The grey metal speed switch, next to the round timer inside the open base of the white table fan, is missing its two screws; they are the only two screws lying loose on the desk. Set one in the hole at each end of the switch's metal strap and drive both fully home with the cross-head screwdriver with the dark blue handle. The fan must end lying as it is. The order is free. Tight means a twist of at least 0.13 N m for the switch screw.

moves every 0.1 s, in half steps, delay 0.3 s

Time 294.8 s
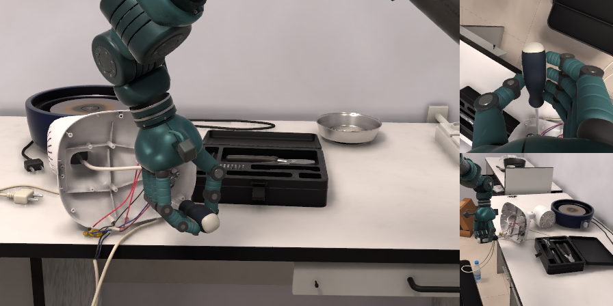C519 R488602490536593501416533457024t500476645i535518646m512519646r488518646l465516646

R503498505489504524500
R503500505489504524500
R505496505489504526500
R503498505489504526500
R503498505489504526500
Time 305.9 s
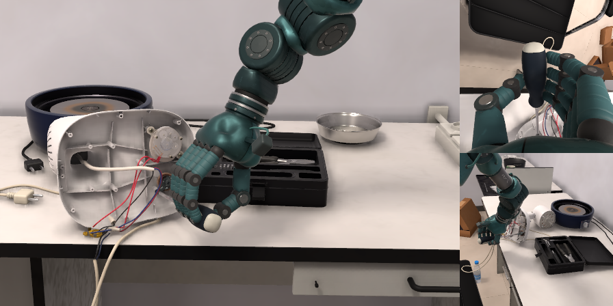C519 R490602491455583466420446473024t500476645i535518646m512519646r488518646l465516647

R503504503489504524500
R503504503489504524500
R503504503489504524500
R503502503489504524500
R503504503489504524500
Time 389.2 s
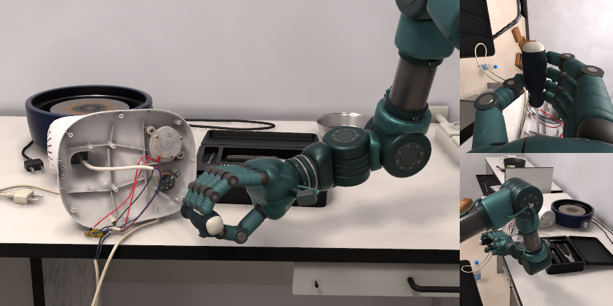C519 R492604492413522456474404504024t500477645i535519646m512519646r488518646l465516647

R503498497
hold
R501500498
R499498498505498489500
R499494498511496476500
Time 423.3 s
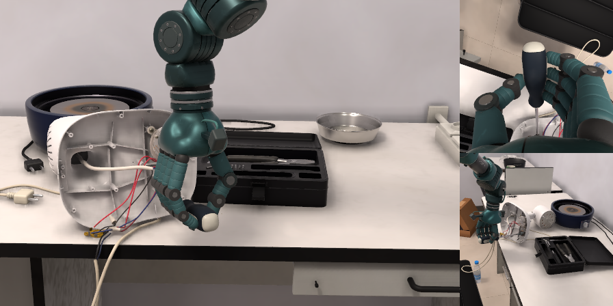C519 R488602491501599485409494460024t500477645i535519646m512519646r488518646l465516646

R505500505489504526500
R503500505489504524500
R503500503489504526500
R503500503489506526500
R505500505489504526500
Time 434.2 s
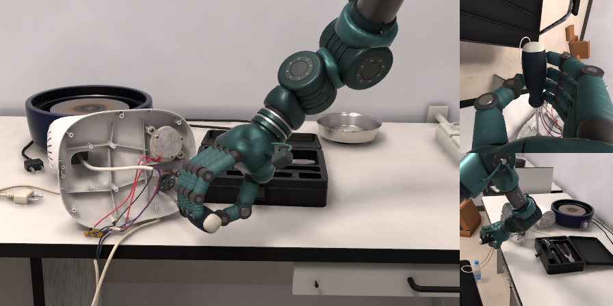C519 R490603492435565460436425484024t500476645i535518646m512519646r488518646l465516646

R501504502489504524500
R501504502489504526500
R501504502489504526500
R503504503489504526500
R501504502489504526500
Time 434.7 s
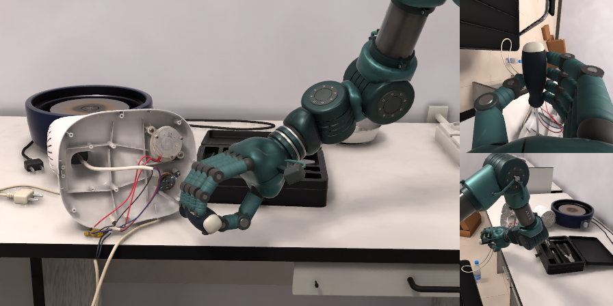C519 R491603492422546457452412493024t500476645i535519646m512519646r488518646l465516646

R501504502489504526500
R501502502489504524500
R499502502492502514500
R499502502496500507500
R499500502
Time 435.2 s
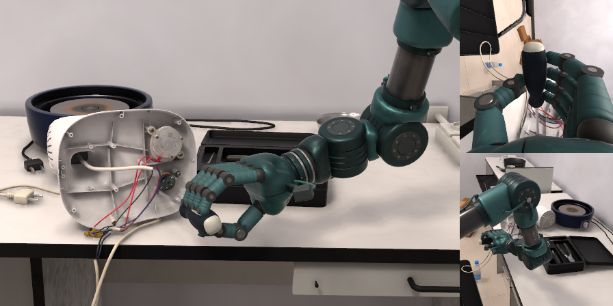C519 R491604493413523457473404504024t500476645i535518646m512519646r488518646l465516646

hold
hold
R500498500
R501498496
hold
R501498496501500498500
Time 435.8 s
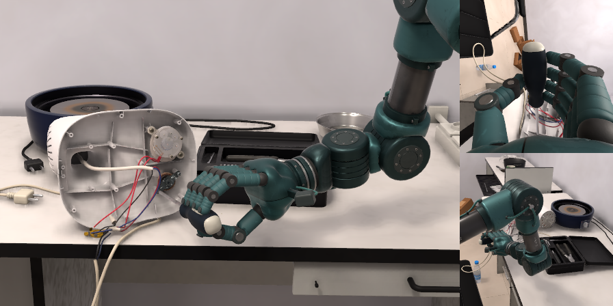C519 R491604493412521456474403505024t500476645i535518646m512519646r488518646l465516646

R501498498506498487500
R498496499511496476500
R496494499515494469500
R496494499515494467500l500491497
R498492499515494467500
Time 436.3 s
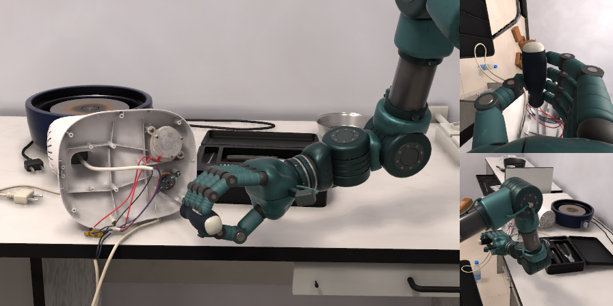C519 R491603492415530456466406501024t500476645i535518646m512519646r488518646l465516646

R498494499515494467500
R496494499515494467500
R494494498515494467500
R496494499517494467500
R496494499517494467500
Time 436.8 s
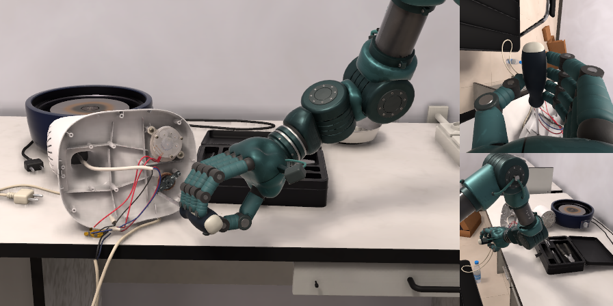C519 R491603492429556458443419488024t500476645i535518646m512519646r488518646l465516646

R494496498515496467500
R494496498515496469500
R494496498515494467500
R494496498515494467500
R492496498515496467500
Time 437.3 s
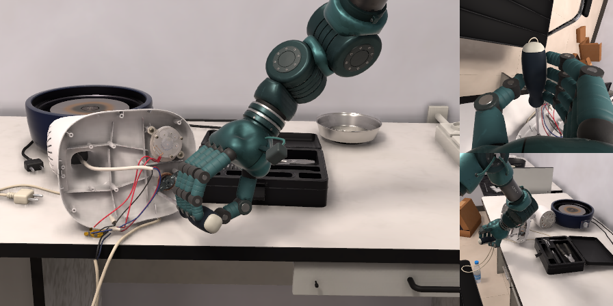C519 R490602491450579464423441476024t500476645i535518646m512519646r488518646l465516646

R495498496515496467500
R494496498517494467500
R494498498517494467500
R493500496515494467500
R493500496515494467500
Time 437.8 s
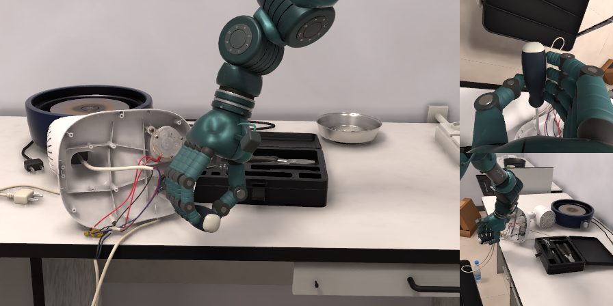C519 R489602491477594474411469466024t500476645i535518646m512519646r488518646l465516646

R495500496515494467500
R494500498515494467500
R492502498515494467500
R493502496515494467500
R495504496517494467500
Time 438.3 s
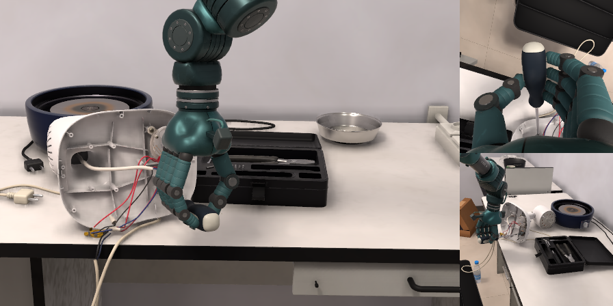C519 R488602491507599487409501459024t500476645i535518646m512519646r488518646l465516646

R495504496517494469500
R497504497510496480500
R499502498
hold
hold
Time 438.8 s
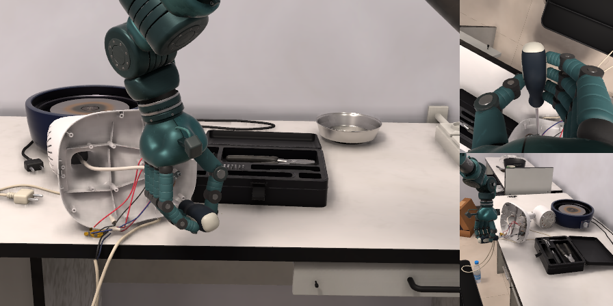C519 R487602490533594500415530457024t500476645i535518646m512519646r488518646l465516646

hold
R501498502
hold
R501498504
hold
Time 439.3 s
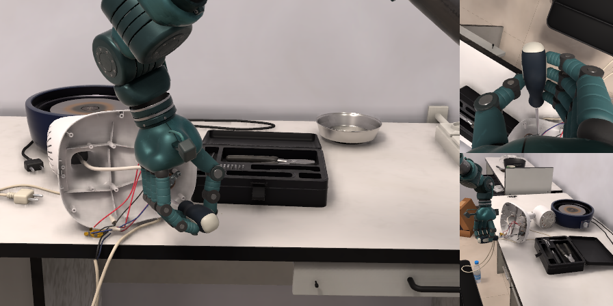C519 R488602490535594501416532457024t500476645i535518646m512519646r488518646l465516646

R499500502
R499500502
hold
hold
hold
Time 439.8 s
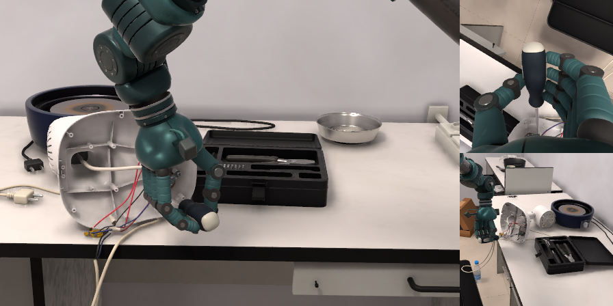C519 R488602491535594501416532457024t500476645i535518646m512519646r488518646l465516646

R499500502
hold
R499500502
hold
R499500504498502506500
R499498504495502509500
R501498504494502513500
R501498504493502517500
R503498505493504519500
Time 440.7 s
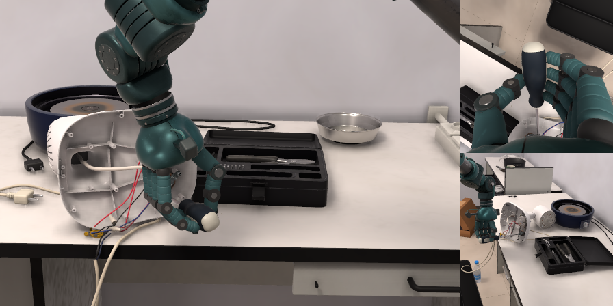C519 R488602491532595499414528457024t500476645i535518646m512519646r488518646l465516646

R503498505491504518500
R501498502490504520500
R501498502490504520500
R503498505490504522500
R503500505490504522500
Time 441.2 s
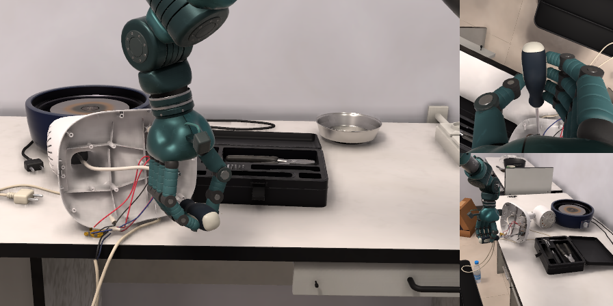C519 R488602492517598492410512458024t500476645i535518646m512519646r488518646l465516646

R501500504494502515500
hold
hold
R499498502
hold
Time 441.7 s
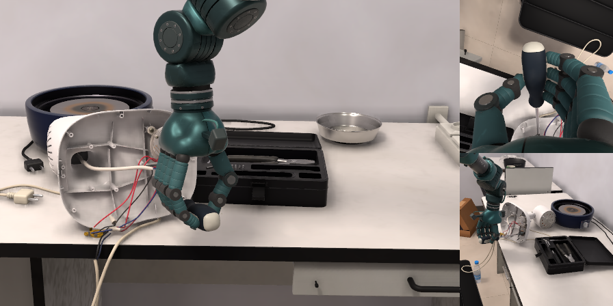C519 R488602492505599486409499459024t500476645i535518646m512519646r488518646l465516646

R499500502496502505500
R501500502494502515500
R503498505490504520500
R503498505490504522500
R503500505489504524500
R503500503489504524500
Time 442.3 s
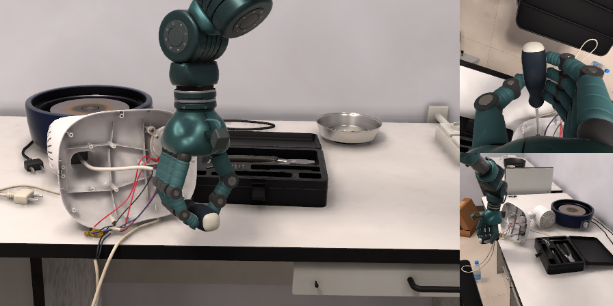C519 R489602492499599484408493460024t500476645i535518646m512519646r488518646l465516646

R503500503489504524500
R503500505489504524500
R503500505491502518500
hold
R499500502499500504500
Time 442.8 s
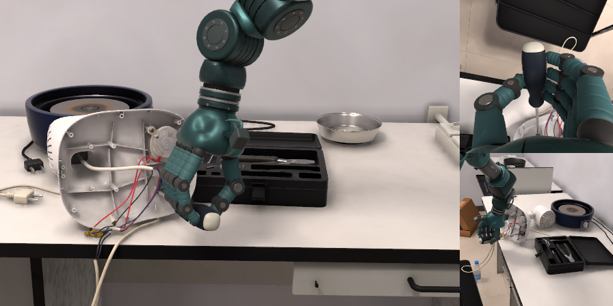C519 R489602492479595475411471465024t500476645i535518646m512519646r488518646l465516646

hold
hold
R499500502495502509500
R501500502491504518500
R503502505489504524500
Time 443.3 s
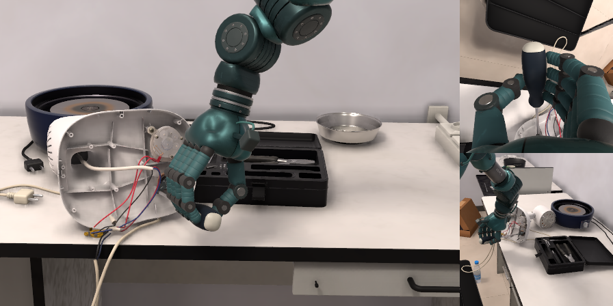C519 R489602492474593473412465466024t500476645i535518646m512519646r488518646l465516646

R503502503489504524500
R503502503489504524500
R503502503489504524500
R503502503490502522500
R503502503490502522500
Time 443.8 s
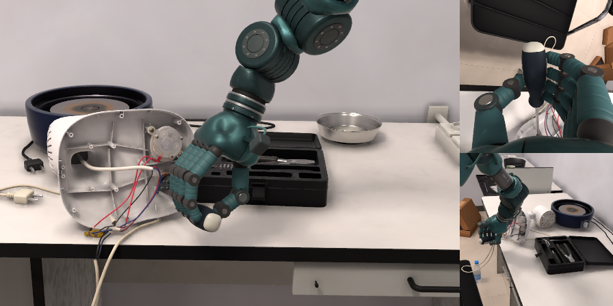C519 R490602492457584467419448473024t500476645i535518646m512519646r488518646l465516646

R501502502489504524500
R503502503489504524500
R501502502489504524500
R501502502490504522500
R501502502494502515500
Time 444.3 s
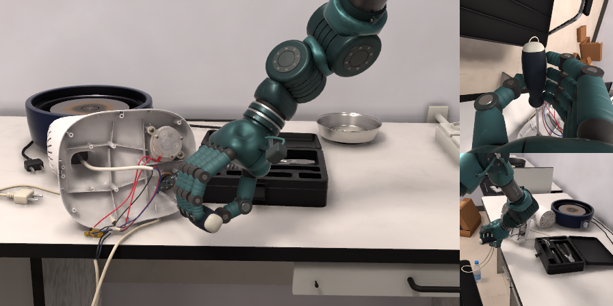C519 R490602493441571462430431480024t500476645i535518646m512519646r488518646l465516646

hold
hold
R499500502495502509500
R501502502491504518500
R503504503490504522500t500528488i500488496m500485494r500490497
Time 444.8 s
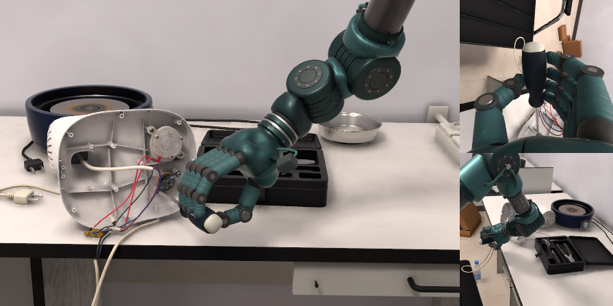C519 R491603493433563460437424485024t500476645i535518646m512519646r488518646l465516646

R501504502489502524500
R501504502489504524500
R501504502489504524500
R501502502490504522500
R499504502490502520500
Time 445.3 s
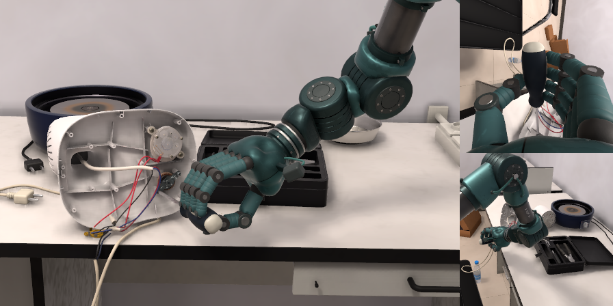C519 R491603493423547457451413493024t500476645i535519646m512519646r488518646l465516646

R499504502493502519500
R501504502493504519500
R501502502491504518500
R499502502491502516500
hold
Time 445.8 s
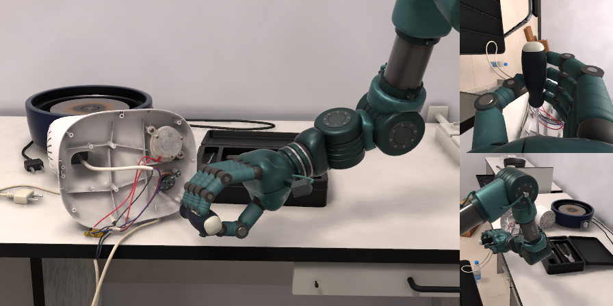C519 R491604493415531456466406500024t500476645i535518646m512519645r488518646l465516646

R499500502499500504500
hold
hold
R502498499
R504498493
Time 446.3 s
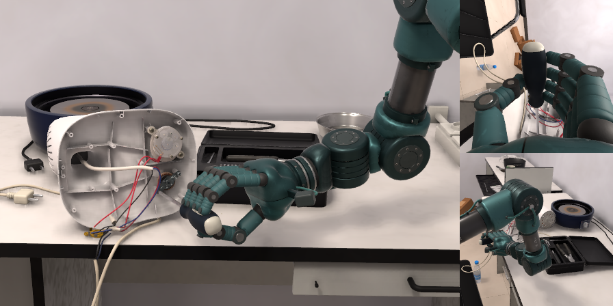C519 R491604493412521456474403505024t500476645i535518646m512519645r488518646l465516646

R505498491
R502498494501500498500
R498496499506498487500
R498496499511496476500
R498494499515494469500
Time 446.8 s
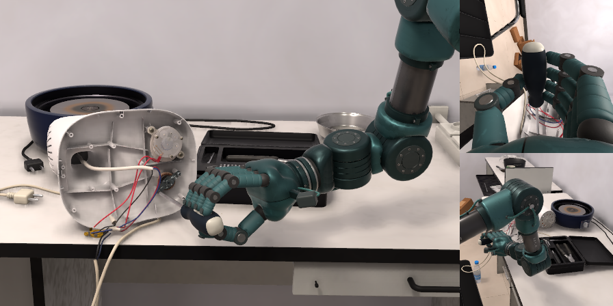C519 R492604491412521457474404505024t500476645i535518646m512519645r488518646l465516646

R498494499515494467500
R496492499515494467500
R496494499515494467500
R496494499515494467500
R496494499517494467500
